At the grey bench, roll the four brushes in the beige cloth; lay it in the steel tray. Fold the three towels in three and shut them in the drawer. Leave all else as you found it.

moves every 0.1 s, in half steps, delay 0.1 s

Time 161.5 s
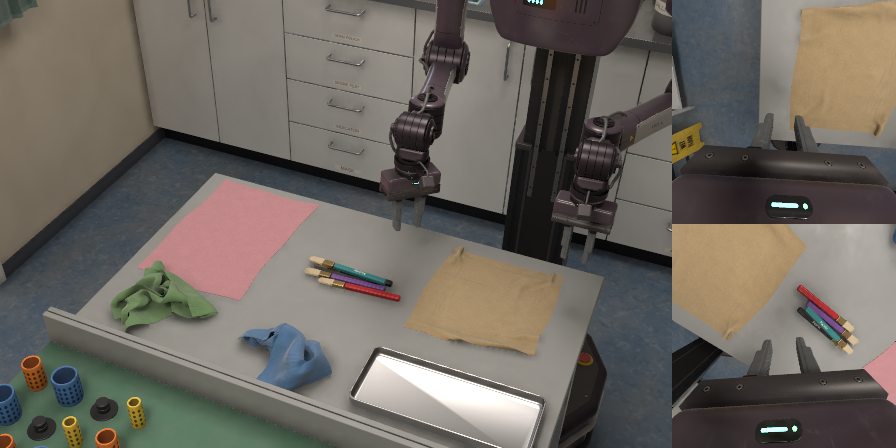C538 R530776596496600494406495466034e556730684 L611780574495599490409500542030e677727638

hold
hold
hold
R503498505
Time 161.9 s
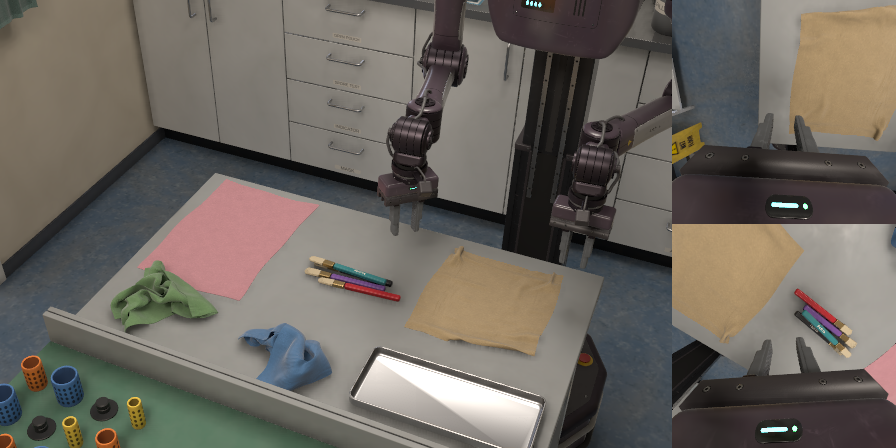C538 R529777593497600494406495466034e556730684 L610781571496599490409500542030e676727638

R500506500e500508496 L500506500e496508497
R499520498e500522496 L499522498e496522497
R500536500e499536498 L499536498e497536499
R501542502e499542498 L500542500e498542501
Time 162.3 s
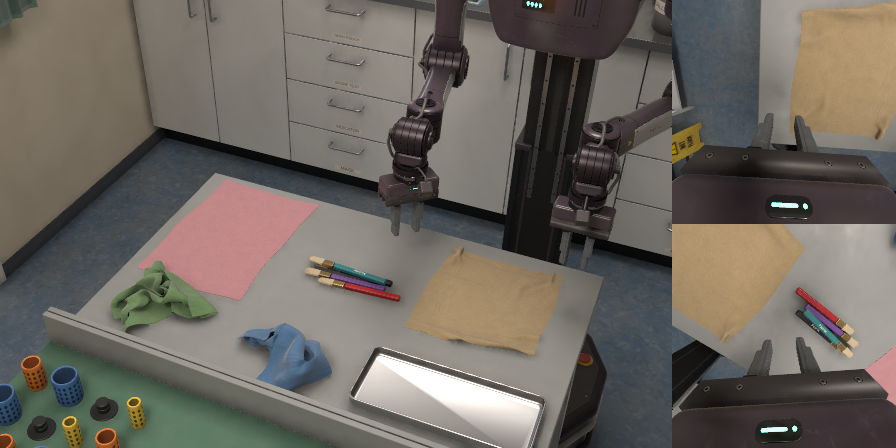C538 R529779594497600494406495466034e556732683 L610783572496599490409500542030e676729638

R501540502e499542498 L502540503e499542498
R501528502e499536498 L502528503e501536497
R501512502e499520498 L501512502e501520497
R501502502
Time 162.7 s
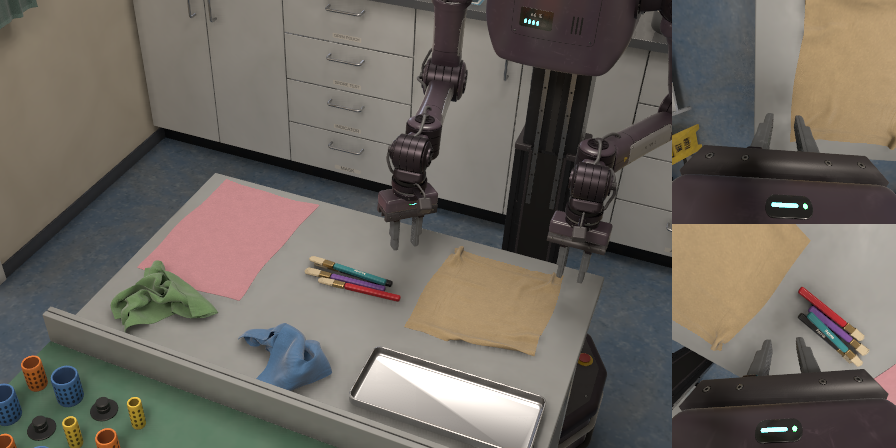C538 R529788594497600494406495466034e556741684 L610791572495599490409500542030e676738638

hold
hold
hold
R488500507502486499500
R472500511502470499500
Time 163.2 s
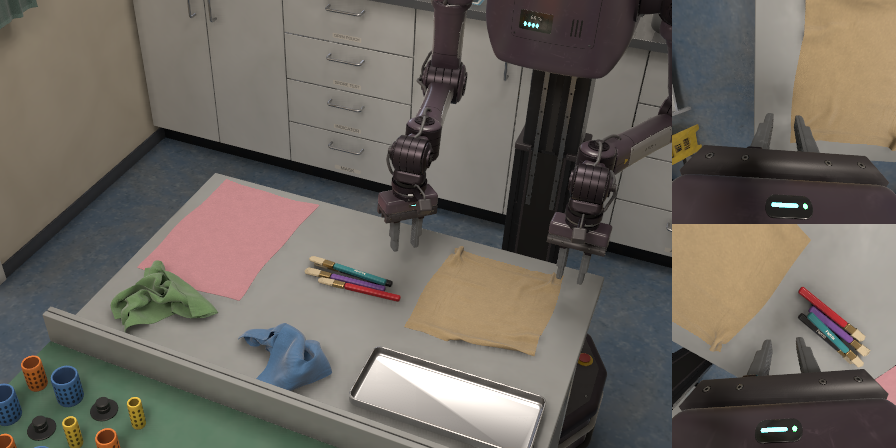C538 R529788594497600494406495466034e556741684 L610792572495599490409500542030e676739638

R465502508503464501500
R463502504503466501500
R462502501503466501500
R461504499504464500500
